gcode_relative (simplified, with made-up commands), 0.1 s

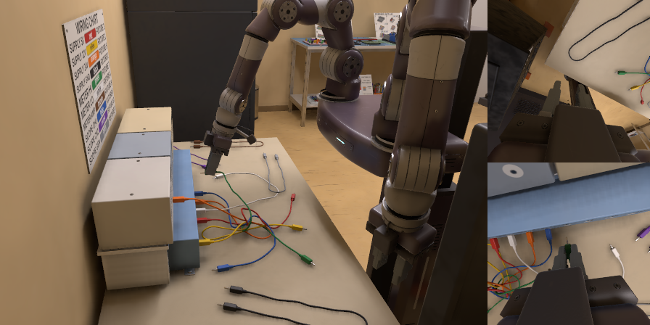R 471 -117 895, 31 0 -95, 1 -100 0, 11. L 200 445 956, -10 -18 -98, 41 -90 12, 32. Base. Camera 551 933 1415, -15 -89 -43, -99 16 1

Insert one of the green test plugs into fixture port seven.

T1 G91 G1 X1.5 Y-0.3 Z-10.9 A0.0 B-0.1 C-0.2 S0.0
